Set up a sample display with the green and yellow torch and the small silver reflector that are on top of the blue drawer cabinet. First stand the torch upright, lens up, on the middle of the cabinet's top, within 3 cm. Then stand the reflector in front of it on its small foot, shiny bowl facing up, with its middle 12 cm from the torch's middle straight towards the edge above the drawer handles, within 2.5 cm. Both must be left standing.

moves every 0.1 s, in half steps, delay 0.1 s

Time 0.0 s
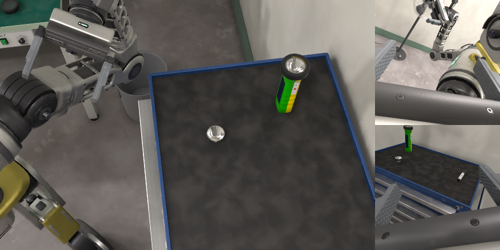C561 R433688259583508555554464424110e365753235 L441670357477513403409461516110e454735419

hold
L508488500506494499500
L518472500515482499500
L532470503519474498500
L545484508521472499500
L557502513520470501500
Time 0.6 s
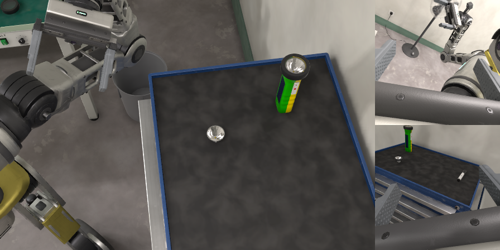C561 R432688259583508555554464424110e365753235 L447665358494526404408461495110e457722425

L563514519520468501500
L566524524520468501500
L570532524520468503500
L574536527518466502500
L575540530516466500500
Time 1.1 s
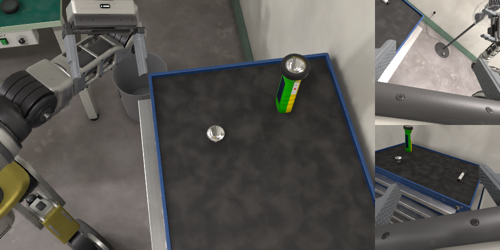C561 R433688259583508555554464424110e365753235 L464671364519542411414463464110e457719426

L575544530516466500500
L577546530516466500500e480516506
L577548530516466500500e468516513
L577550532515464499500e461514516
L577550532515464499500e457512519
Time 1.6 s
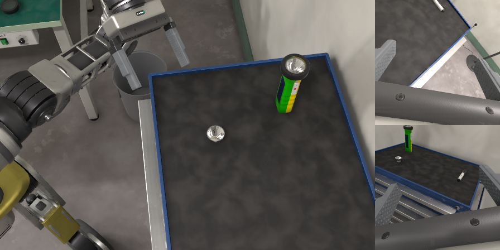C561 R433688259583508555554464424110e365753235 L485684373545554429431470434110e452723428

L576550534513464497500e462512514
L576550534513464497500e472514508
L579550533512464494500e476512505
L579550533512464494500
L576550534512464494500
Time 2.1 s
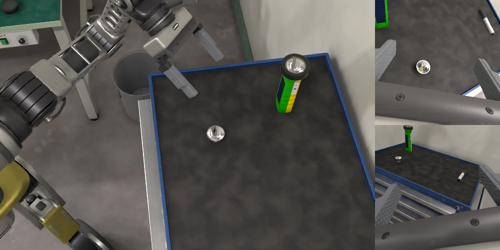C561 R433688259583508555554464424110e366753235 L509699383568561458460483410110e442727431

L575548532512464493500
L575548530512466491500
L571546529510466490500
L568546526510468490500
L559538520510472490500
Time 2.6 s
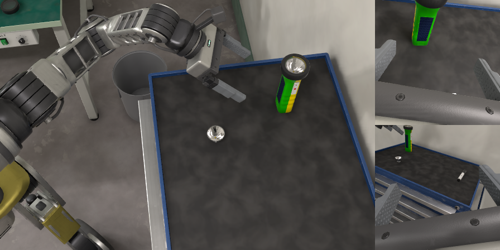C561 R433688259583508555554464424110e366753235 L527711391580559487488494401110e440727432

L548532513508476492500
L531522507506486493500
L514508501503494497500
hold
hold
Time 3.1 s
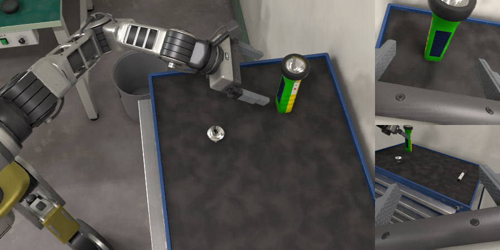C561 R433688259583508555554464424110e366753235 L536717394584555503503500400110e442724432

L502504500500502500488
L516518500
L533534499500500500488e506490501
L548546499e512484501
L554552498500500500487
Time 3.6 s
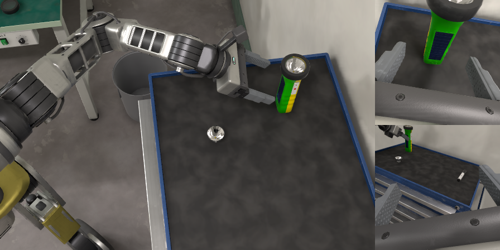C561 R433688259583508555554464424110e366753235 L543724394583555502503500400085e444722432

L552546498
L546538498
L537528500
L529520500
L516510500
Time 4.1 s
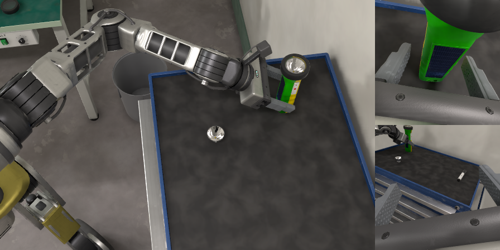C561 R433688259583508555554464424110e365753235 L554733394583555502503500400073e448719431

hold
hold
L498500500500500500464
L500500500
hold
hold
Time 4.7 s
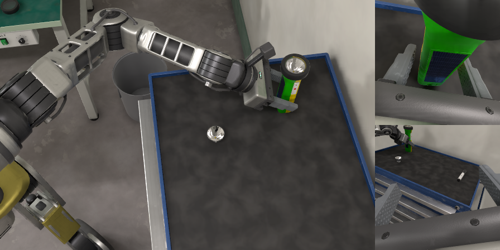C561 R433688259583508555554464424110e365753235 L555734394584555502503500400044e450719431

hold
hold
L495486485500500500493
L490472465500504500504
L481470438500514500500
L475476420498524500500
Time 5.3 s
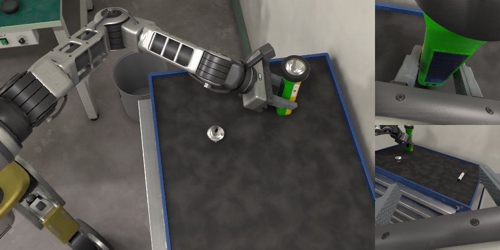C561 R433688259583508555554464424110e365753235 L554731390583555501501500400043e451717430

L473484412498530500500e510482500
L472488409500534500500
L472494409500534500500
L474496410500534500500
L474500408500534500500
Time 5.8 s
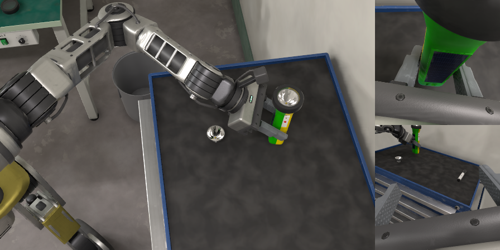C561 R433688259583508555554464424110e366753235 L546727364580555476471500404043e456712429

L476502410500532500500
L480506419498526500500
L483508432498520500500
L485512449
L490516465500504500500
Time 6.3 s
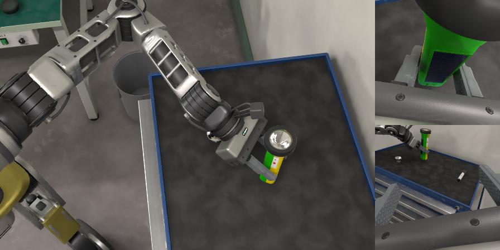C561 R433688259583508555554464424110e366753235 L541729342572555457449500414043e463702426

L494512480
hold
hold
hold
hold
L500508500
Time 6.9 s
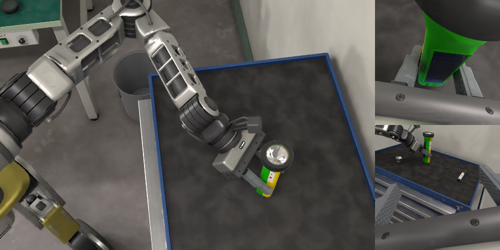C561 R433688259583508555554464424110e366753235 L539731338571555456448500415043e465699425

L500516500
L500516500
L500512500
hold
hold
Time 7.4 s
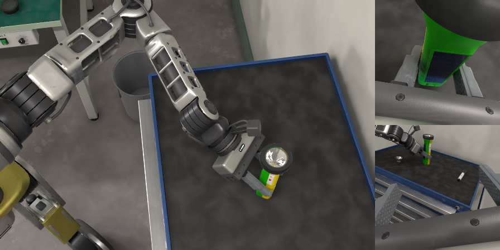C561 R433688259583508555554464424110e366753235 L540734338572555457448500415043e465699425

L500502500500500500539
hold
hold
hold
hold
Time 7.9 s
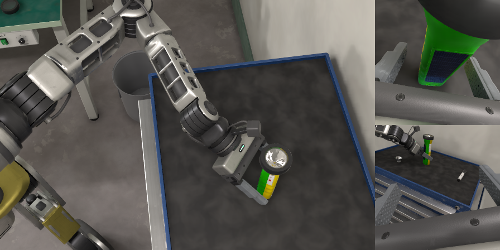C561 R433688259583508555554464424110e366753235 L540734338572555457448500415082e465699425

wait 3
L481486512e480526516
L461472528e457560527
L444470547500498502500
L435474559
L431484568501498502500
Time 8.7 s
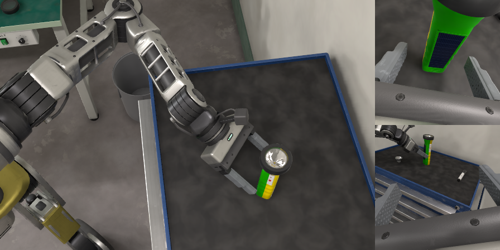C561 R433688259583508555554464424110e365753235 L532730344572555457449500414082e456710429

L429492576503498503500e406568517
L431494576503496505500e405552513
L433494575503496507500e410542506
L441498570504498507500e418532501
L451504561505498505500e429524498
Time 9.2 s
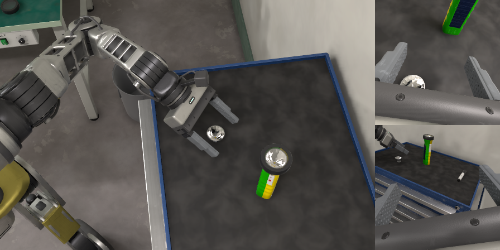C561 R433688259583508555554464424110e365753235 L511726366571558460451500413082e426730433

L469514544503498505500
L485524529
L494518515501500502500
hold
hold
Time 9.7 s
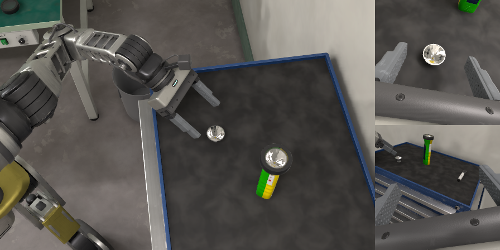C561 R433688259583508555554464424110e365753235 L505730375569561462452500412082e417733432

hold
L512518493500500500490
L524536487500500500480
L526544485
L524544487
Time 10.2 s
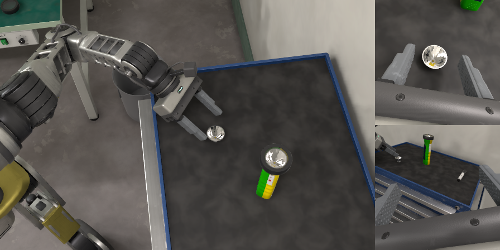C561 R433688259583508555554464424110e365753235 L509736373569562462452500412062e419734432

L519536490
L514528493
L507514496
hold
hold
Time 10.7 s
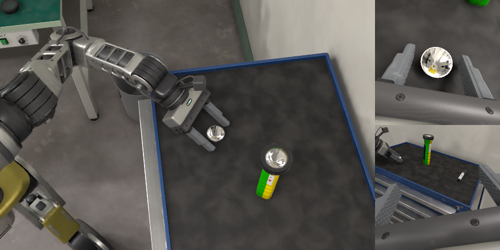C561 R433688259583508555554464424110e365753235 L512743371569562462452500412062e420735431

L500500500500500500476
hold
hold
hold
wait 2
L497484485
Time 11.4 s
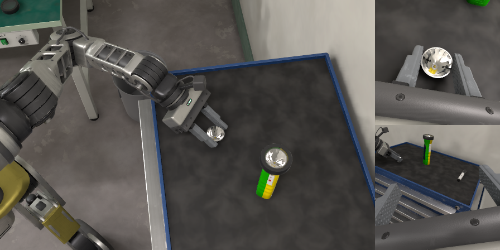C561 R433688259583508555554464424110e365753235 L512743371569562462452500412041e420735431

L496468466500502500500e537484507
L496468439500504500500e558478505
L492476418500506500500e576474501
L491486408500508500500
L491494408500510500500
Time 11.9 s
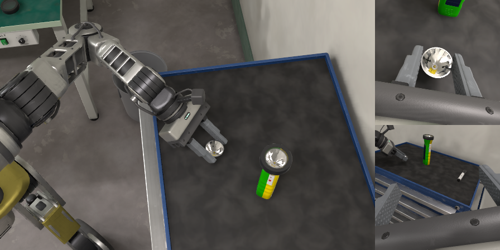C561 R433688259583508555554464424110e365753235 L511736356568562460449500414041e432731432

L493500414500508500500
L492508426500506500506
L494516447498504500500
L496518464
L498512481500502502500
